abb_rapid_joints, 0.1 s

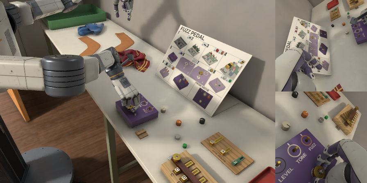R joints 93 18 -110 92 63 -94 130, 580 -99 56, 0 0 -100, 61 -79 0, 19, tips 14 29 125, 23 62 125, 7 64 125, -10 43 56, -22 42 51. L joints 87 54 -55 89 94 -86 -9, 583 270 323, 0 0 -100, -70 71 0, 38, tips 15 -11 124, 15 -83 126, 7 -44 74, -10 -40 66, -21 -39 60. Torso joints 646. Base. Camera 521 -760 627, 11 80 -60, 99 -12 1
T_ROB_R: MoveAbsJ [92.9,17.8,-110.0,92.4,62.8,-93.9,130.4], vmax, fine, tool0;
T_ROB_R: g_MoveTo 19.2;
T_ROB_R: Set_thumb [13.9,28.8,124.5];
T_ROB_R: Set_index [23.5,62.1,125.2];
T_ROB_R: Set_middle [6.7,63.8,125.4];
T_ROB_R: Set_ring [-9.7,43.2,55.7];
T_ROB_R: Set_little [-21.7,41.6,50.8];
T_ROB_L: MoveAbsJ [87.1,53.8,-55.1,89.2,94.1,-86.0,-9.5], vmax, fine, tool0;
T_ROB_L: g_MoveTo 37.7;
T_ROB_L: Set_thumb [14.9,-10.6,124.2];
T_ROB_L: Set_index [14.8,-83.1,125.5];
T_ROB_L: Set_middle [6.6,-43.6,73.7];
T_ROB_L: Set_ring [-9.6,-40.2,65.7];
T_ROB_L: Set_little [-21.2,-38.9,59.7];
Set_torso [646.2];
Set_base [0.0,0.0,0.0];

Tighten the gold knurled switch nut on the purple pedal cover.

T_ROB_R: MoveAbsJ [89.6,12.0,-106.1,79.4,72.8,-105.0,146.6], vmax, fine, tool0;
T_ROB_R: g_MoveTo 4.3;
T_ROB_R: Set_thumb [14.3,37.7,122.5];
T_ROB_R: Set_index [22.7,59.2,124.3];
T_ROB_R: Set_middle [5.8,58.0,123.2];
T_ROB_R: Set_ring [-9.8,43.5,55.5];
T_ROB_R: Set_little [-21.1,40.8,51.7];
T_ROB_L: MoveAbsJ [87.0,53.8,-55.1,89.4,94.0,-85.9,-9.4], vmax, fine, tool0;
T_ROB_L: Set_thumb [15.0,-11.2,124.8];
T_ROB_L: Set_index [14.7,-83.4,125.2];
T_ROB_L: Set_middle [6.6,-43.7,73.8];
T_ROB_L: Set_little [-20.7,-39.0,59.0];
